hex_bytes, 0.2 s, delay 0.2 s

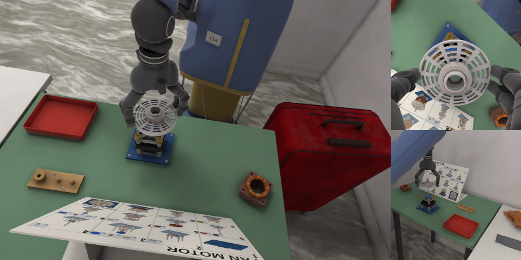R -43 495 411, 1 100 0, 88 -1 47, 114, tips 0 -71 177, 15 65 178, -15 66 178. Base. Camera 688, 11 80 59, 99 -13 0

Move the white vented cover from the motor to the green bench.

67E8AC91F80080080059C800800800800800800800800800800800800
